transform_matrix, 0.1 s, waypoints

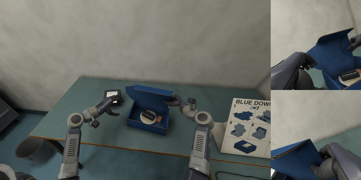R 600 -116 143, 29 85 -43, 96 -29 6, 2, tips 16 41 122, 20 58 125, 5 59 125, -12 61 121, -27 62 109. L 526 147 139, 39 -60 -70, -75 23 -62, 65, tips 15 -7 124, 21 -87 125, 4 -86 125, -13 -88 122, -27 -88 109. Base. Camera 116 10 646, 75 8 -66, 11 -99 0
right matrix: 0.076 0.955 0.286 0.600 0.430 -0.291 0.855 -0.116 0.900 0.058 -0.433 0.143; gripper: 0.002; thumb: 0.016 0.041 0.122; index: 0.020 0.058 0.125; middle: 0.005 0.059 0.125; ring: -0.012 0.061 0.121; little: -0.027 0.062 0.109
left matrix: -0.535 -0.749 0.392 0.526 -0.764 0.231 -0.602 0.147 0.360 -0.622 -0.696 0.139; gripper: 0.065; thumb: 0.015 -0.007 0.124; index: 0.021 -0.087 0.125; middle: 0.004 -0.086 0.125; ring: -0.013 -0.088 0.122; little: -0.027 -0.088 0.109
base: 0.000 0.000 0.000

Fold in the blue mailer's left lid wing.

right matrix: 0.088 0.955 0.282 0.600 0.440 -0.291 0.850 -0.117 0.894 0.049 -0.446 0.139; gripper: 0.000; thumb: 0.015 0.062 0.113; index: 0.020 0.043 0.119; middle: 0.005 0.048 0.119; ring: -0.012 0.059 0.120
left matrix: -0.225 -0.866 0.447 0.576 -0.731 -0.154 -0.665 0.170 0.645 -0.477 -0.598 0.146; ring: -0.013 -0.087 0.122
